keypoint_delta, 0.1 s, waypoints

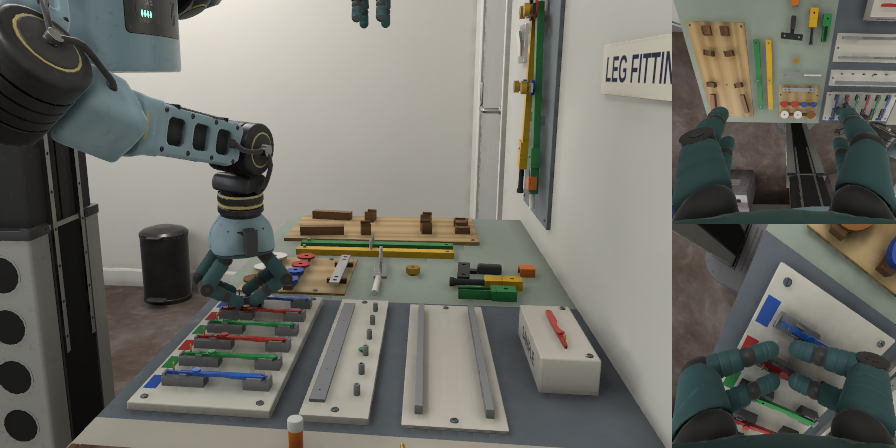R -131 306 830, -3 100 8, 92 0 40, 8, tips 19 -12 109, 19 12 109, -19 12 109, -19 -12 109. L 59 -93 1084, 0 100 0, -13 0 -99, 112, tips 19 66 131, 19 -66 131, -19 -66 131, -19 66 131. Base. Camera 316, 0 23 97, 100 1 0

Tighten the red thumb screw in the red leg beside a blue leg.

R495496492507500468465500500t500500500i500500499m500500500r500500500 L500500500501500499500500499 B500500500
